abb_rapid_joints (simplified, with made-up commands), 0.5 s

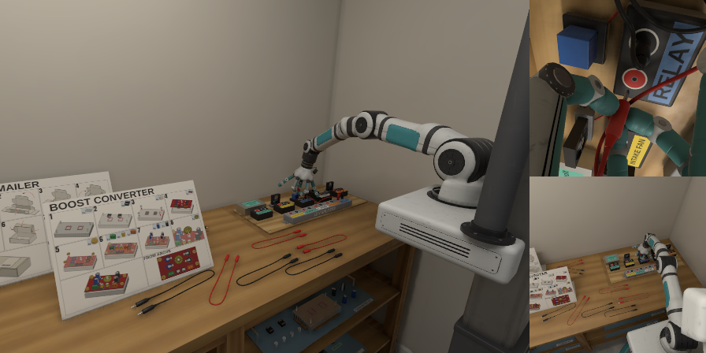R joints 14 75 42 11 55 -155, 811 -147 72, 17 12 -98, -70 71 -3, 10, tips 0 -12 132, 104 -33 137, 7 11 133, -7 10 132, -103 -34 138. Torso joints 814. Base. Camera -198 864 570, 76 -59 -28, -60 -80 4
MoveAbsJ [14.1,75.3,42.5,11.4,54.8,-155.1], v10, fine, tool0;
g_MoveTo 9.5;
Set_thumb [0.0,-12.5,132.0];
Set_index [103.7,-33.2,137.3];
Set_middle [7.4,11.3,132.8];
Set_ring [-7.4,9.8,131.8];
Set_little [-102.5,-33.5,137.7];
Set_torso [813.9];
Set_base [0.0,0.0,0.0];

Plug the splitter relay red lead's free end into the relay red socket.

MoveAbsJ [13.9,74.1,45.9,10.7,51.1,-155.1], v30, fine, tool0;
g_MoveTo 6.8;
Set_thumb [0.0,-11.5,131.2];
Set_index [106.8,-34.2,134.6];
Set_middle [6.6,9.6,131.6];
Set_ring [-6.8,8.9,131.0];
Set_little [-102.2,-33.5,137.9];
Set_base [0.0,0.1,0.0];
